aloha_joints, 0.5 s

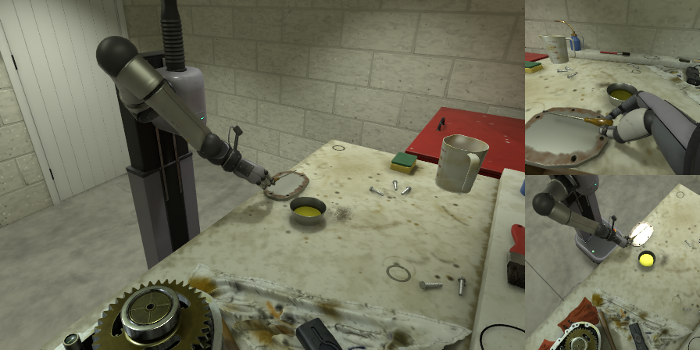R joints 143 36 11 128 -21 24 25, 490 -83 58, 16 68 -71, 97 -22 0, 2, tips 11 28 105, 13 49 106, 5 37 55, -9 35 49. Torso joints 763. Camera 957 -776 526, -51 72 -47, 81 58 0
[2.495, 0.624, 0.185, 2.231, -0.371, 0.421, 0.431, 0.03, 0.011, 0.028, 0.105, 0.013, 0.049, 0.106, 0.005, 0.037, 0.055, -0.009, 0.035, 0.049, 0.763]

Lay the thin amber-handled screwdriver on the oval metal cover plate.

[2.329, 0.581, 0.261, 2.191, -0.388, 0.512, 0.421, 0.00, 0.014, 0.038, 0.102, 0.015, 0.041, 0.103, 0.005, 0.038, 0.053, -0.009, 0.036, 0.048, 0.763]
